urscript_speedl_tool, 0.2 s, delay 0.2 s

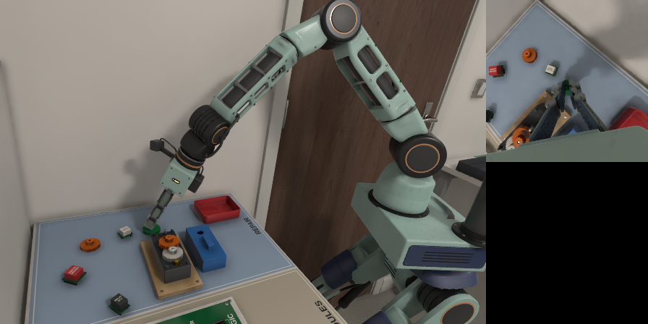R -166 464 666, -43 90 4, 9 0 100, 11. Camera 504, 5 40 92, 99 -11 0

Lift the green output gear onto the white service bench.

speedl(in_tool([0.000, 0.000, 0.000, 0.00, 0.00, 0.00]), a=5)
rq_move(197)
